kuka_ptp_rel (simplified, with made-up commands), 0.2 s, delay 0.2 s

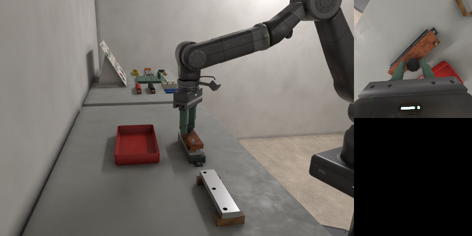R joints 18 47 59 0 74 39, 626 -248 82, -1 0 -100, 83 56 0, 43. Torso joints 346. Base. Camera 1056 480 391, -45 -84 -31, -88 47 2

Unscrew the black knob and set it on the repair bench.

PTP_REL {A1 -0.01, A2 0.00, A3 -0.03, A4 0.07, A5 0.06, A6 11.80}
GRIP(3.4)
